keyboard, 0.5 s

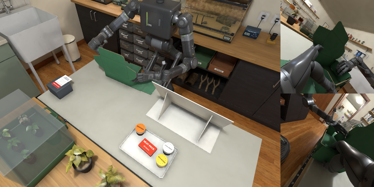R -206 832 1030, 20 97 -13, 83 -24 -50, 24, tips 16 32 122, 22 71 125, 4 71 125, -12 71 121, -27 70 109. L -22 773 916, -83 8 55, 55 24 80, 96, tips 15 36 106, 21 -129 107, 4 -131 108, -13 -131 104, -30 -124 85. Base. Camera 1660, 1 75 67, 100 -1 0

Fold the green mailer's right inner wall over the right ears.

R> d1 f8 i3 j6 x15 thumb 0 2 -2 middle 0 2 1 little -1 1 0
